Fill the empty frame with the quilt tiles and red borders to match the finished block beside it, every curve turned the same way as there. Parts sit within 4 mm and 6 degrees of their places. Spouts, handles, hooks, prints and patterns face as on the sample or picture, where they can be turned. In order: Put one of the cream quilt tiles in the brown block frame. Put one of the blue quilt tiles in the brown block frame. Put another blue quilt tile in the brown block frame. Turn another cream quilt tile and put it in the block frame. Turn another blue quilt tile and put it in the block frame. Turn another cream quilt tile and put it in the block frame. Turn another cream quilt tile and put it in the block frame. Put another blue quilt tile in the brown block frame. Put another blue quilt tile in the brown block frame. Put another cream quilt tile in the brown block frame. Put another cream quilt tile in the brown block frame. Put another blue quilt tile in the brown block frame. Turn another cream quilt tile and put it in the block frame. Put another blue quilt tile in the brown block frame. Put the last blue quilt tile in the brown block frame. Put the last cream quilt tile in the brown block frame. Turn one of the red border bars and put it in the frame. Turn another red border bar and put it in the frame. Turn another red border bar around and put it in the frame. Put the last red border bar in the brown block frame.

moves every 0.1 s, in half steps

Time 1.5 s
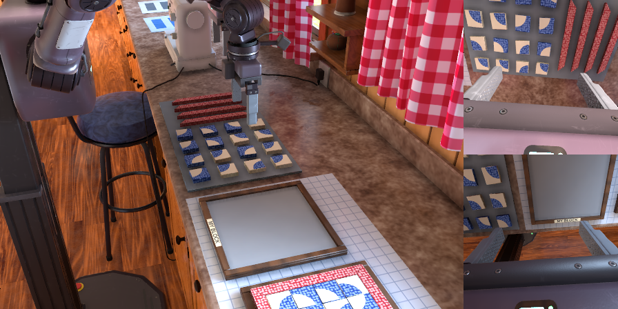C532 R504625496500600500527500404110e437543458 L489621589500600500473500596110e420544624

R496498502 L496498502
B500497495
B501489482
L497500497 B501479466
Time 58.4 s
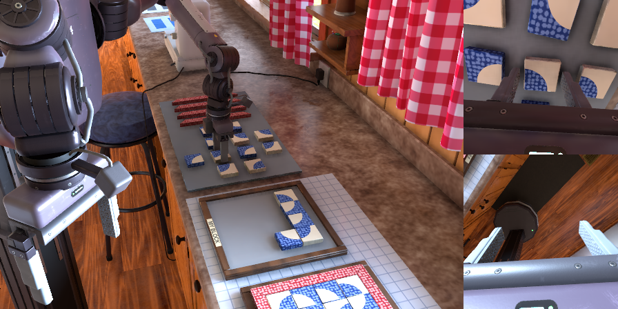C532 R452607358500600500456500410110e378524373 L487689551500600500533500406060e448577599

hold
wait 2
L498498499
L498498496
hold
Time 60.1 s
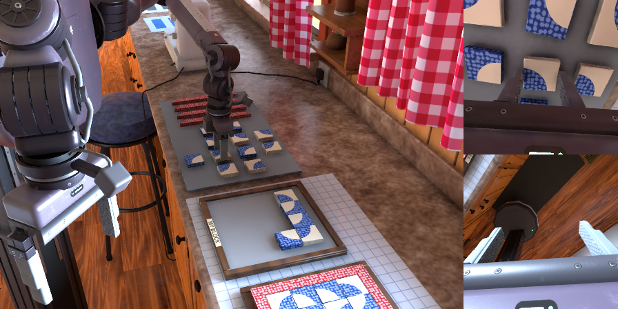C532 R452607358500600500456500410110e378524373 L487687551500600500533500406049e448577599

L506462484498490499500
L512460466500482500500
L519468448500472500500
L527480436498468499500
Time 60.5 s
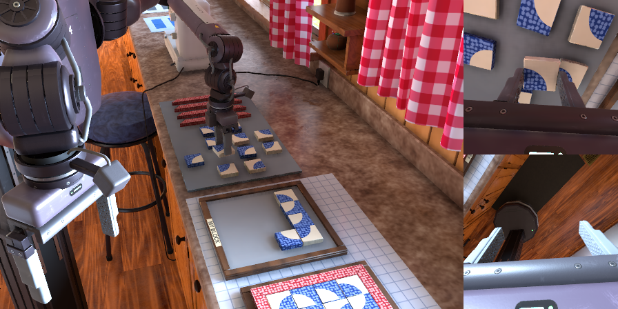C532 R452607358500600500456500410110e378524373 L490680544501600499546499411049e451577598

L531490432498464499500
L530496429498462499500
L530498429497462497500
L529500431497462497500e570504454
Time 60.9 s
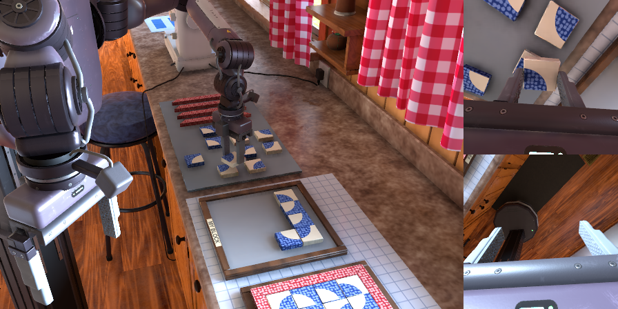C532 R452607358500600500456500410110e378524373 L497679528502600498569497427049e466580590

L529500431497462497500
L532496430498462496500
L529498431498462499500
L529500431498462499500
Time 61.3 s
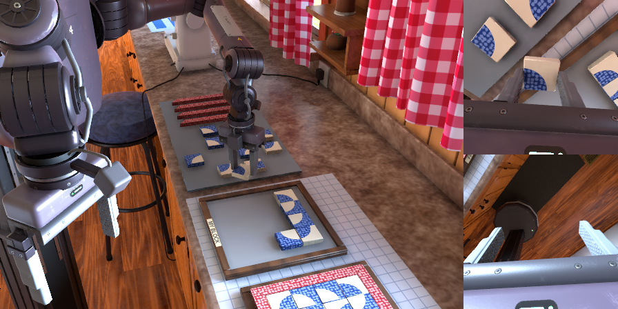C532 R452607358500600500456500410110e378524373 L504679512504600498587495450049e479581578

L531498432500462497500
L531498432500462497500
L529498431498462496500
L528498432498462496500
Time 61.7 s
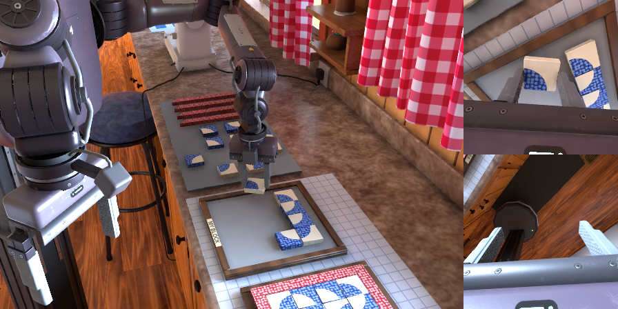C532 R452607358500600500456500410110e377524373 L511679497506600499597494477049e489583564

L531498432500462497500e536502426
L531500432498462499500
L531504432500462497500
L528508438500466497500
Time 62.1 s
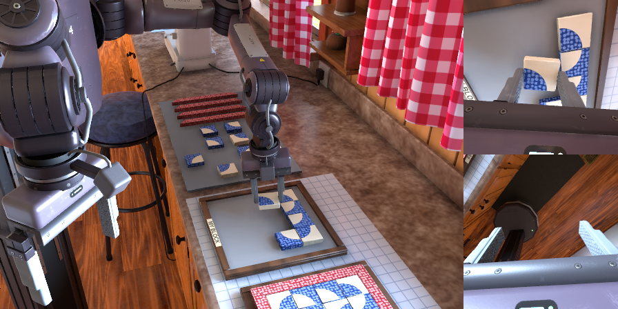C532 R452607358500600500456500410110e377524373 L519679481508600501599492507049e496585548

L525512445500470497500
L519512458500476497500
L512508473500484497500
L506504487498490499500
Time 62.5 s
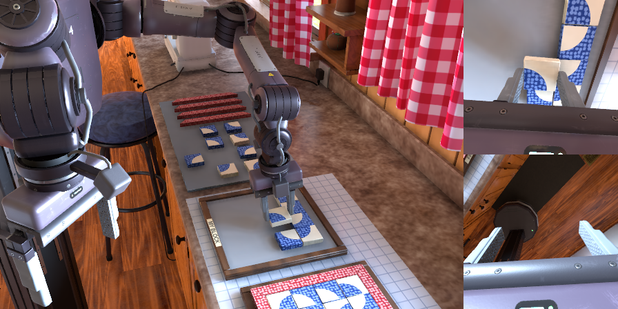C532 R452607358500600500456500410110e377524373 L523682471509600503596490525049e498588536

hold
L499500502
hold
hold
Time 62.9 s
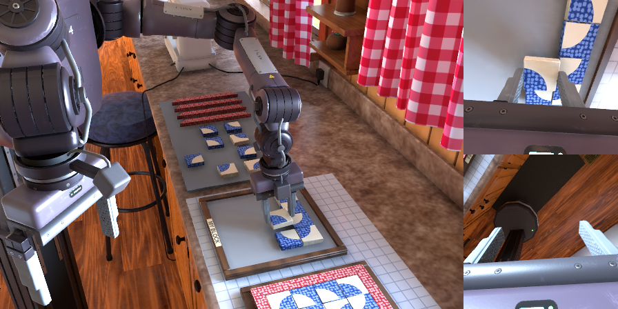C532 R452607358500600500456500410110e377524373 L524683471509600502596491527049e498588536

hold
hold
L499498504
hold
hold
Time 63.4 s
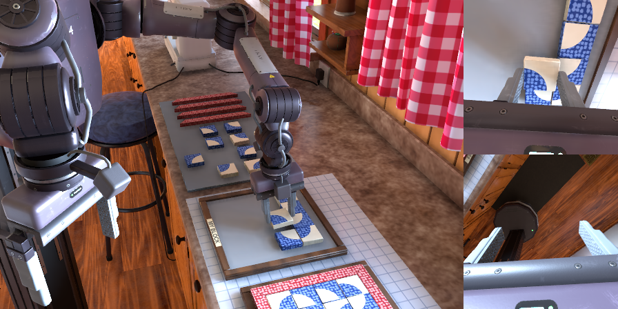C532 R452607358500600500456500410110e377524373 L524682471509600502596491527049e498588536

hold
L497508503
L499518502501500498500
L500520500
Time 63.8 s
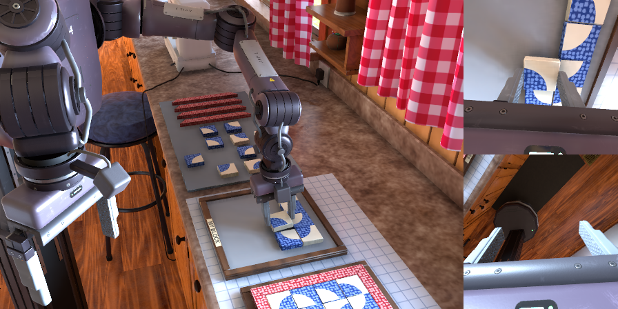C532 R452607358500600500456500410110e377524373 L524685471510599503596490527049e497589535

L503516500
L500510500
L499504502
L499500502
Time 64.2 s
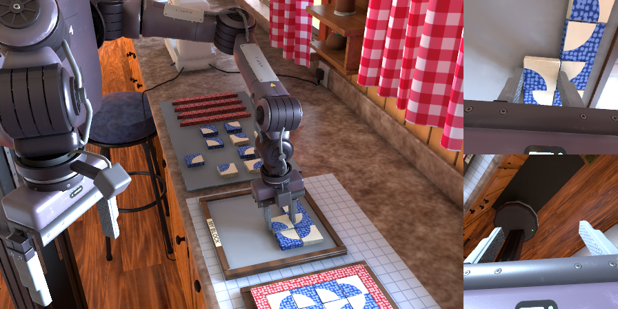C532 R452607358500600500456500410110e377524373 L524687471510599503596490526049e497590534

L499500502
hold
hold
L499498502500500500511
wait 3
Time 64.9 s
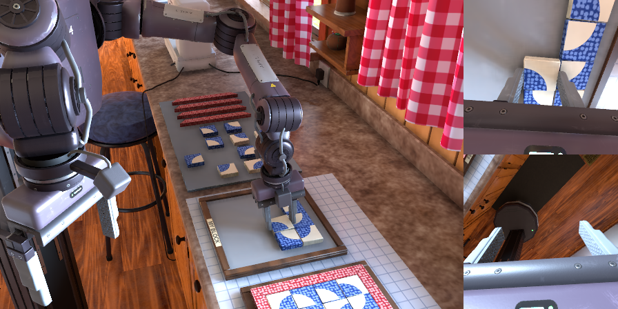C532 R452607358500600500456500410110e377524373 L524687470510599503596490526050e497590534

L497498503
hold
L499498504
L499492507
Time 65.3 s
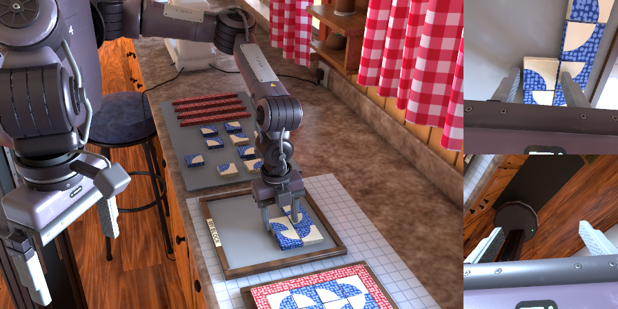C532 R452607358500600500456500410110e377524373 L524687471510599503596490526060e497590534

L497482516
L496472536499500502500
L495468559
L493472580499500502500e488478571
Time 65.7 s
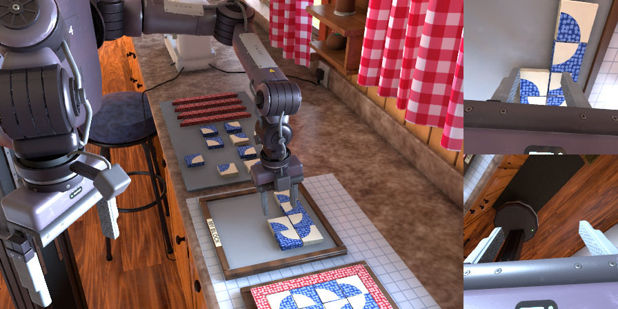C532 R452607358500600500456500410110e377524373 L524681480509600503596491526060e497588542

L493478596499500502500e480480580
L494488604500502503500e472488584
L494496604500502503500e469490575
L495500603499500504500
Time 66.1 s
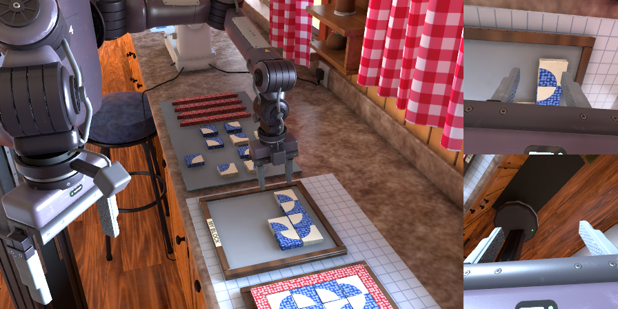C532 R452607358500600500456500410110e377524373 L523679502507600502596493526060e490584561

L495500603
L492500603500500503500
L492498603
L492498603500500503500
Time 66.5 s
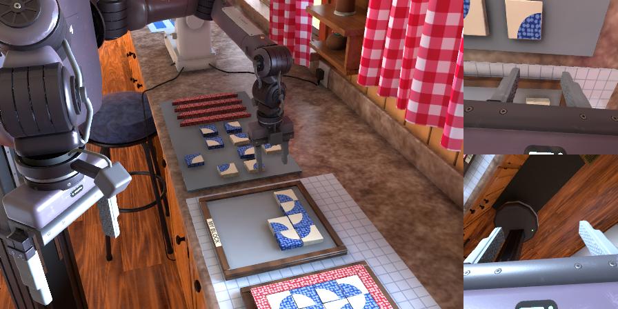C532 R452607358500600500456500410110e377524373 L522679525505600502596495526060e480582578

L492498603
L494500601499502502500
L494500601499502502500
L494498601500500503500
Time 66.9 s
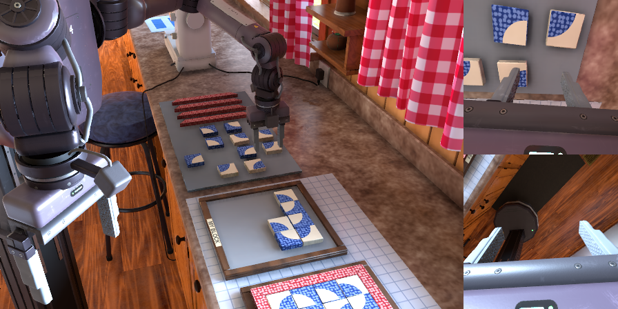C532 R452607358500600500456500410110e378524373 L521680548503600501597497525060e467580589

L494498601500500503500
L492504603500500503500
L492508600500500503500
L493512590
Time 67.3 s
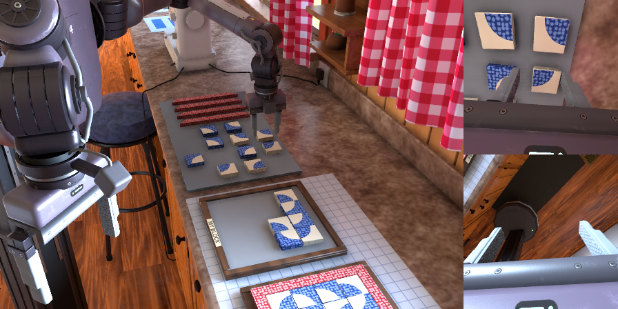C532 R452607358500600500456500410110e378524373 L521681570501600500597499525060e459578594

L493516577499500502500
L495516553
L497510532
L497504513
